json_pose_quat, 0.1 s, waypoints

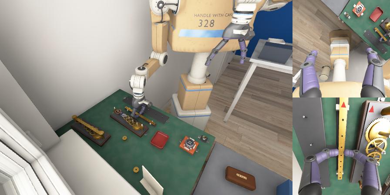R 240 -412 841, 5 -4 -100, 75 -66 6, 9, tips 0 -13 129, 0 12 130. L 283 -29 1191, 0 0 -100, 0 -100 0, 126, tips 0 75 146, 0 -74 147. Base. Camera 800 -383 1448, -77 2 -64, 5 100 -2
{"right": {"position": [0.240, -0.412, 0.841], "rotation": [0.029, 0.910, 0.413, 0.013], "gripper": 0.009, "thumb": [0.000, -0.013, 0.129], "index": [0.000, 0.012, 0.130]}, "left": {"position": [0.283, -0.029, 1.191], "rotation": [0.001, -1.000, 0.000, 0.001], "gripper": 0.126, "thumb": [0.000, 0.075, 0.146], "index": [0.000, -0.074, 0.147]}, "base": [0.000, 0.000, 0.000]}

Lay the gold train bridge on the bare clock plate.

{"right": {"position": [0.246, -0.420, 0.873], "rotation": [0.028, 0.910, 0.413, 0.013], "gripper": 0.000, "thumb": [0.000, -0.009, 0.128], "index": [0.000, 0.006, 0.127]}, "left": {"rotation": [0.000, -1.000, 0.000, 0.000]}}
